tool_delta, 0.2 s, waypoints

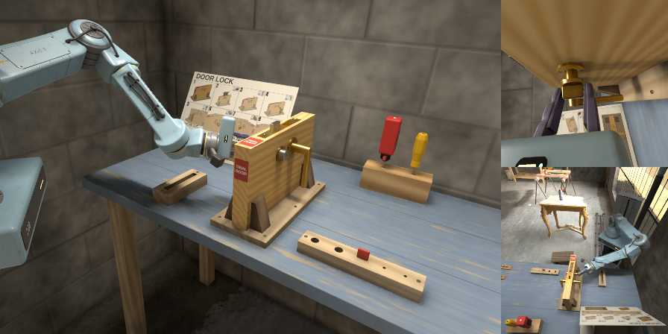R 17 331 805, 99 15 6, -14 96 -24, 29. Base. Camera 486, 2 42 91, 100 -5 0

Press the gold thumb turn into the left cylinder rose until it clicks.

R505500507500500500471 B500500500
